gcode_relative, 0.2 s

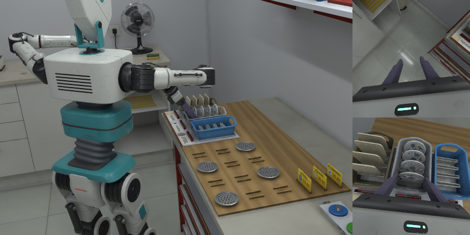R 523 -220 884, 36 -45 -82, -79 -62 0, 90. L 489 290 1040, 42 0 -91, 0 -100 0, 60. Base. Camera -1221 -1027 1665, 82 43 -38, 44 -90 -7

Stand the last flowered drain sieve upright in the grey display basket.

T1 G91 G1 X-2.5 Y3.9 Z10.5
